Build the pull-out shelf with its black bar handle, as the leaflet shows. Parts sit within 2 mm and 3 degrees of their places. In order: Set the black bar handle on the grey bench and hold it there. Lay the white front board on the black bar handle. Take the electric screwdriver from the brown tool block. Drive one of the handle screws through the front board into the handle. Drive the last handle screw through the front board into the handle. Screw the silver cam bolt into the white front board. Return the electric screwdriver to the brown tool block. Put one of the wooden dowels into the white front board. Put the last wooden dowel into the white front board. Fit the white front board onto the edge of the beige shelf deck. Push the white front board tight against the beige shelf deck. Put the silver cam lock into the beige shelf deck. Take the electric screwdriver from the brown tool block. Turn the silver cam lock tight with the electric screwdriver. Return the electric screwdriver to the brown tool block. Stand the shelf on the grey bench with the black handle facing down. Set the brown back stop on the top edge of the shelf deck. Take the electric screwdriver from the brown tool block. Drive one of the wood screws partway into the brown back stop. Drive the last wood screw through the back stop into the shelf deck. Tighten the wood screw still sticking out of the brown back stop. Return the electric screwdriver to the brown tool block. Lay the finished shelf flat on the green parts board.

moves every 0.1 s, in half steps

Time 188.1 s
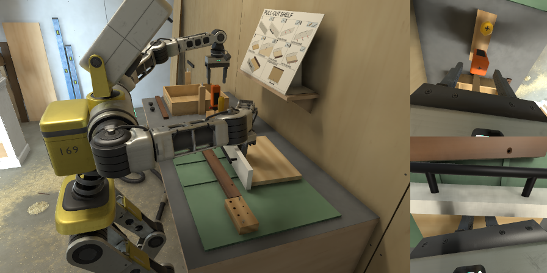C529 R536643471500600500452500588023e515575403 L513593562500600500404500473069e447552538

R502480500
R500494500500500500500
hold
hold
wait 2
R500508500
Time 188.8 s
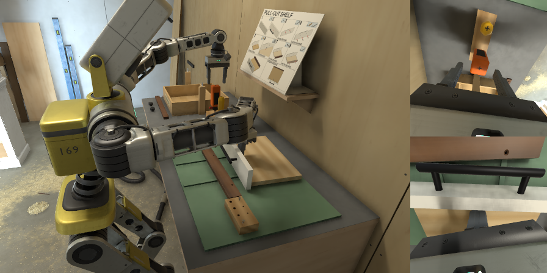C529 R536641471500600500452500588000e515574403 L513593562500600500404500473069e447552538

R500516500
R500518500
R500514500
R500512500
R500514500
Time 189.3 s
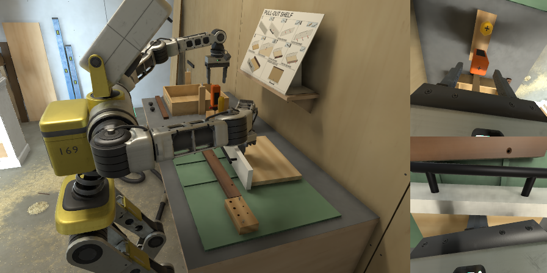C529 R536643471500600500452500588000e515576403 L513593562500600500404500473069e447552538

R500516500
hold
hold
R500488500
R500458500
R500420496e502450490
